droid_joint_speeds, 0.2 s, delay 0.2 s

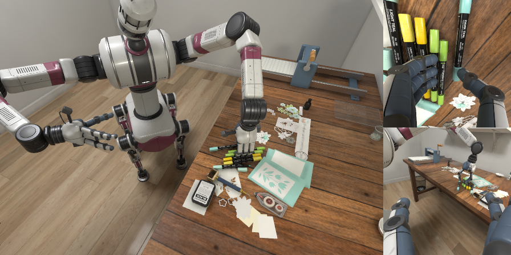R joints 164 72 42 114 7 -54 -22, 563 -172 204, -2 99 -13, 98 5 18, 126, tips 0 -76 145, 23 102 129, 0 74 147, -23 102 129. L joints 162 25 25 82 -41 -67 9, 693 294 35, -15 4 -99, -96 22 16, 33, tips 0 27 145, 23 -24 146, 0 -24 146, -23 -24 146. Torso joints 32. Camera 1162 -71 714, -67 22 -71, 34 94 -3

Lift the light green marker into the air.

[0.01, 0.01, 0.00, 0.01, -0.01, 0.00, 0.01, 0.00, 0.000, 0.000, 0.000, 0.000, 0.000, 0.000, 0.000, 0.000, 0.000, 0.000, 0.000, 0.000, 0.01, 0.00, 0.00, 0.01, 0.00, 0.00, 0.00, 0.72, 0.000, 0.000, 0.000, 0.000, 0.000, 0.000, 0.000, 0.000, 0.000, 0.000, 0.000, 0.000, -0.002]
